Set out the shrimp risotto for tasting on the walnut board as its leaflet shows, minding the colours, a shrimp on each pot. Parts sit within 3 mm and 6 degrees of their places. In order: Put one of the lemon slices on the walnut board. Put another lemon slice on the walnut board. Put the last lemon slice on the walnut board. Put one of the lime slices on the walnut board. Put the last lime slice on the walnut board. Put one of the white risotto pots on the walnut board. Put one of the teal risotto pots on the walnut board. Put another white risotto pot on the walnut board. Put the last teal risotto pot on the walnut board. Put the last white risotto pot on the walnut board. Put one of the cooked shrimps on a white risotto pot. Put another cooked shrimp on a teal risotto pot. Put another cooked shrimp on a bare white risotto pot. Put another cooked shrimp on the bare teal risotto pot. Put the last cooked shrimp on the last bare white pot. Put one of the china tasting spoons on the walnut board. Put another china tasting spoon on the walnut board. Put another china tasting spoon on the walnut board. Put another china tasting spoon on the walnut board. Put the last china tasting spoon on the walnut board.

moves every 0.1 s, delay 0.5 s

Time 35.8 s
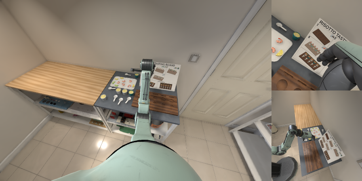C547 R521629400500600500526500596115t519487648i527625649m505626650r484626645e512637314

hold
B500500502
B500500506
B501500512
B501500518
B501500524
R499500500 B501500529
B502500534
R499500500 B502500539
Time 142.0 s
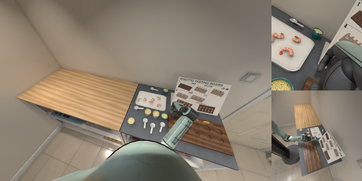C547 R581682358487599509522494597016t522532629i523581631m508552589r487548580e529661267

R452503528496476500500
R452502527496477500500
R453501527496477499500
R453502527497477498500
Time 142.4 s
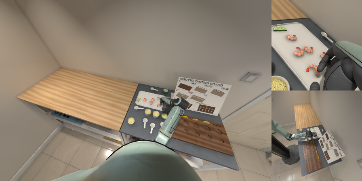C547 R560683370485599497487501599016t522532629i523581631m508552589r487548580e530657277

R452502527497477498500
R457504524498480498500
R466505519499484499500
R478505512499490499500
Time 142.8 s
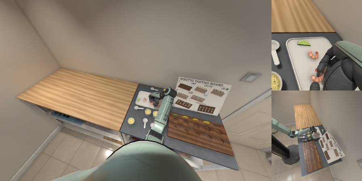C547 R539684381489598485453508588016t522532629i523581631m508552589r487548580e528651292

R491502505500496500500
hold
hold
hold
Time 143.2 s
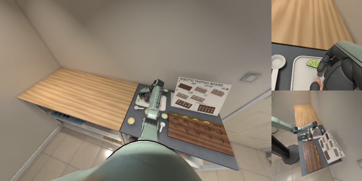C547 R519685392499597478426515566016t522532629i523581631m508552589r487548580e523641307

R501508500
R501514500
R501514499
R501510499
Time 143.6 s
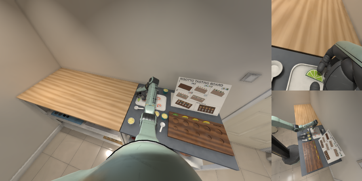C547 R513687396502597477420516558016t522532629i523581631m508552589r487548580e520638312

R502506496
R504502493
R506501490
R507501489
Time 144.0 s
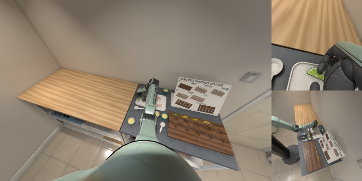C547 R514690395502597477420516559016t522532629i523581631m508552589r487548580e521638312

R508501490
R507501492
R504501496i500501500
hold
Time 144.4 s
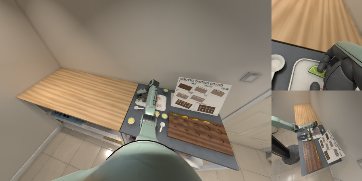C547 R515692394502597477421515559016t522532629i523581630m508552589r487548580e521639310

hold
R500491504502498503500
R500482510505496506500
R500484515507495509500i500499500
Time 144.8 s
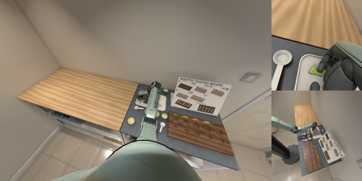C547 R518692390502597477421515559016t522532629i523581630m508552589r487548580e522642307

R499493515507494511500
R500498510504496507500
hold
hold
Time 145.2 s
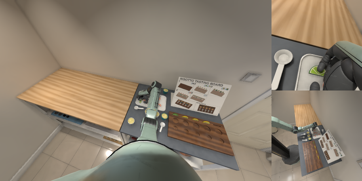C547 R518691390500598478420513558016t522532629i523581630m508552589r487548580e523642307

hold
hold
R494503497500494500500
R488506493500488500500
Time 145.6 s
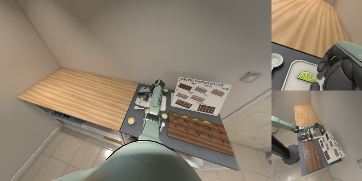C547 R517687397489598486415498552016t522532629i523580630m508552589r487548580e526637311

R488509493500487500500
R491512494500490500500
R496511497500495500500
R499509500
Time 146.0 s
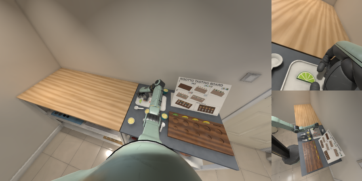C547 R518687397489599487415498552016t522532629i523580630m508552589r487548580e526637311

R500507500
R500505500
R500503500
hold
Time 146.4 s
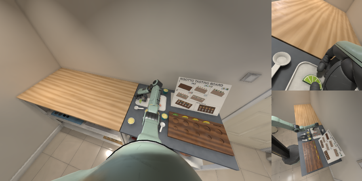C547 R513690394491599485408498538016t522532629i523580630m508552589r487548580e525636313

hold
Rt500502500i500499500
Rt500505500i500495500
hold
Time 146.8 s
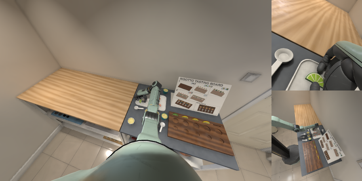C547 R513694393492598485407498536016t522532629i523580630m508552589r487548580e524635314

Ri501495500
Rt500501500i500498500
Rt500499499m500500499r500500499
R500499500t500500499i500498499m500500496r500500497
R500494500r500500496
R500486500t500503499i500497499m500500496
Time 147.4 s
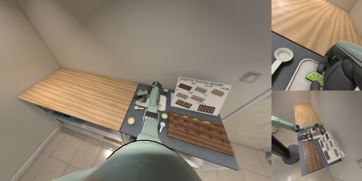C547 R513694394492598485407498536010t522535629i523577630m508552589r487548580e524635314

R500475500m500500496r500500497
R501466498t500502500m500500496r500501497
R508462491500503500500
R516463484500507501500
R525474474499511501500t500503499i500497499r500501499
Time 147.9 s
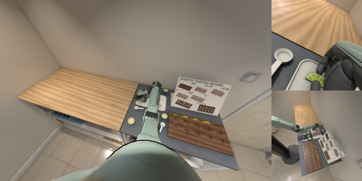C547 R513693394492599485407498536009t522535628i524575630m508552586r487548577e524635313

R532488465499514500500r500501499
R535499461499516500500t501504498i501496499m500501499r500501498
R536504461499516501500m500501498r500501498
R536506461499516501500m500501498
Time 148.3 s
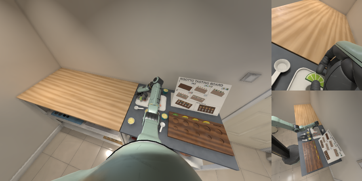C547 R514679392492599486407498538009t522535629i524574630m508553581r487549573e525637312

R536507461500516500500t500504498m500500498r500500498
R536507461500516499500
R537507461499516500500
R537507461499516500500
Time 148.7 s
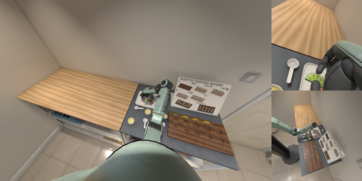C547 R527672379489599489417497556009t522536629i524574630m508553581r486550572e529647298

R536507461499516499500
R536507461499516499500
R536507461499516500500
R536507461499516500500
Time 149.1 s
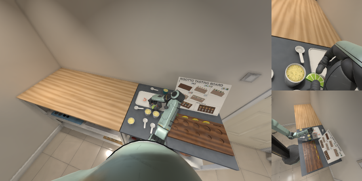C547 R543675362486599493433496575009t523536629i524574631m508553579r486551569e531655281

R536507461499516499500
R536507461499516499500
R536507461499516499500
R536507461499517499500
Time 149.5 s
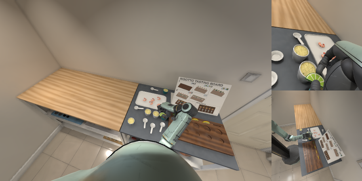C547 R559677345485599497454496589008t522536629i524574631m508553578r486550569e530660268

R536507461499517499500
R536507461499516499500
R536507461499516499500
R536507461499516499500
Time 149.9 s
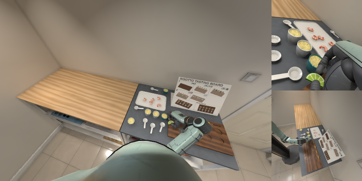C547 R574680328484599501477496597008t522536629i524574631m508553578r486550569e529662258

R535507462500516499500
R528508469499513499500
R520509478499509499500
R511506489499505499500
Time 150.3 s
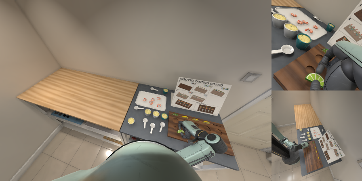C547 R590682311485599505502496600008t522536629i524574631m508553578r486550569e529663251

R504502496t500503499
Rt500502499r500500501
Ri500497498m500500501r500500502
R500501501m500500502
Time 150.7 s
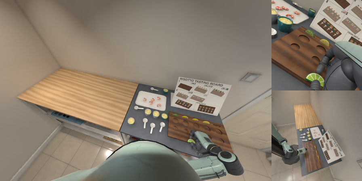C547 R603685296487599508523495597008t522536629i524574631m508553578r486550569e531663247

R500505501500500496500m500500503r500499502
R500511501502501492500r500499502
R499510500506501489500
R499506500510501488500
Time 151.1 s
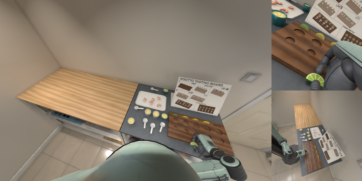C547 R608687292488599508529496596008t522536629i524574631m508553578r486550569e531663246

R499505500514501490500
R500505500516501493500
R501504502512501496500
R501503504507500498500t500502499i500498500m500499501r500500501
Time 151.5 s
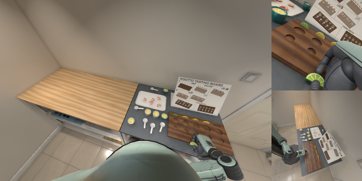C547 R608690292494599509529493595009t522536629i524574630m508553581r487550572e527664246

R501501504
R501501504501500499500m500500501
R501500503t500501500i500499500m500500501
hold
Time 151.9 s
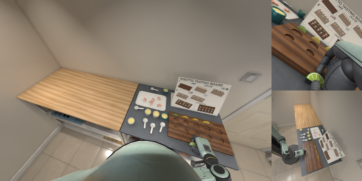C547 R609691293509596528528470591009t523536629i524574630m508553581r487549573e517666243

Rt500501500
Ri500499500
hold
Rt500502499
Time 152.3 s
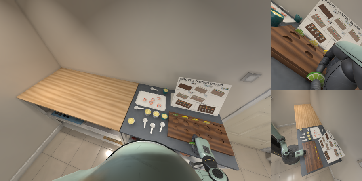C547 R609692295511593534527464589006t523537628i524572630m508552582r487549574e515666243

R500500500t500504499i500497500
Ri500497499m500500499r500500499
R500500499
Rt500504499i500498499
R499500499i500498500m500500499
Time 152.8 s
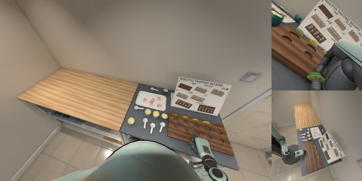C547 R609692295511593535527464589005t523537628i524571630m508552583r486549574e515666243

R499500499499500501500
R500500499498500501500t500503499i500498500
R500499499496500501500
R500498499493500502500i500498500m500501499r500501499
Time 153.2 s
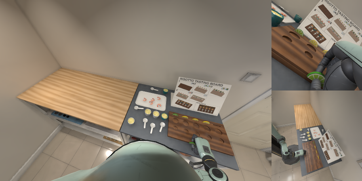C547 R609691295511593535527464589002t523539628i525569629m508552582r487549573e515666243

R500496500488500504500t500501500
R500494500487500504500
R500494500489500503500t500502500r500500499
R500495500493500502500t500501500
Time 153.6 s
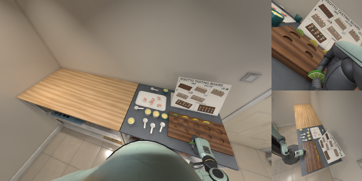C547 R609691294510594534527465590000t522542628i525568629m508552581r487549573e516666243

hold
Rt500501500i500498500
R500499500
Rr500500501
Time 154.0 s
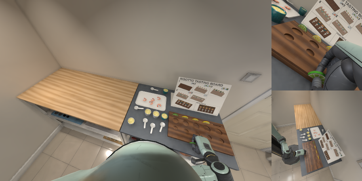C547 R608690293506598519528481594000t522543627i525566629m508553580r486550572e520666244

Rt500502500
R500500501
R502500505500500501500
R503500509500500502500t500502499i500498499
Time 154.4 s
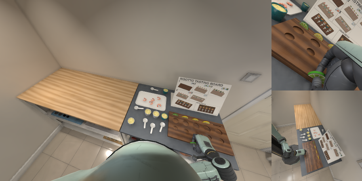C547 R608689293504599512529487595000t522543628i525566630m508553580r487550571e522665245

R503502509
R502503507
R500503503t501502499
R500502500501500500500
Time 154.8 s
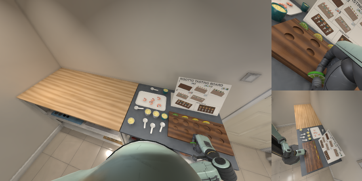C547 R608689293504599513529487595000t522544628i525566630m508553580r487550572e522665245

R500501500
hold
hold
hold
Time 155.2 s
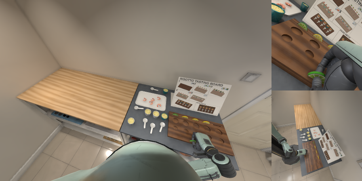C547 R609689297502599512529488595000t522544628i525566630m508553580r487550572e524665246

Rt500501500i500499500
Rt499500500i500499500
Rt500499500i500501500
hold
Rt501499500i500502500
